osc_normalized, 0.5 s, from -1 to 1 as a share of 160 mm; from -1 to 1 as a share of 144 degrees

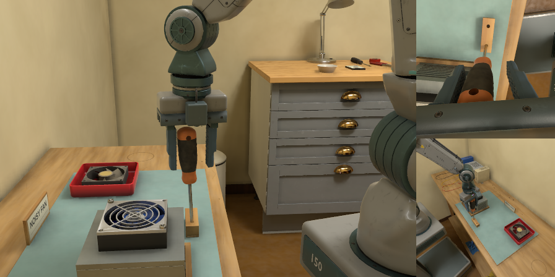R 347 -208 155, 1 -3 -100, -100 3 -1, 54. Camera 504 438 408, -27 -91 -30, -96 28 0

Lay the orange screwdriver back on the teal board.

[0.008, 0.006, 0.072, 0.240, -0.017, -0.014, 0.01]
